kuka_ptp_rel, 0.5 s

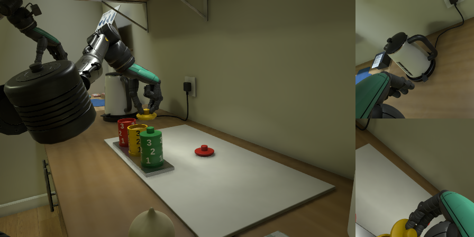R joints -12 90 40 125 68 -89 60, 449 -388 149, 0 -2 -100, 88 -47 1, 11, tips 16 32 124, 23 58 125, 6 57 125, -10 42 56, -22 41 51. L joints 122 29 -74 107 81 -102 75, 452 21 272, 0 0 -100, -100 0 0, 96, tips 15 12 123, 21 -106 124, 4 -106 125, -13 -107 122, -28 -104 102. Torso joints 223. Base. Camera -148 -856 305, 83 51 -24, 51 -86 -4

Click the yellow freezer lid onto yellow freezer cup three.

R: PTP_REL {A1 0.74, A2 -0.55, A3 0.31, A4 3.78, A5 0.35, A6 -2.04, A7 3.01}
R: GRIP(0.0)
